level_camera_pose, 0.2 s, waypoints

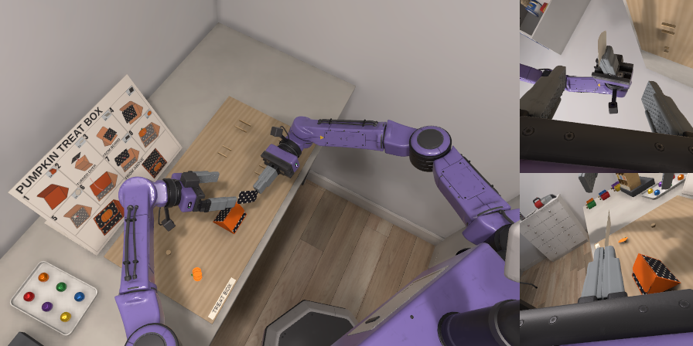R 70 910 433, -60 15 -79, -73 30 61, 0. L -29 860 400, 85 43 30, -46 34 82, 94. Base. Camera 1074, 7 88 46, 100 -8 0
R517728358440515421427530561000 L493715350585543530454534582094 B500500500

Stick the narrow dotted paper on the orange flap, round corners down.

R518729356445530422424519562000 L492717350583551521462525589094
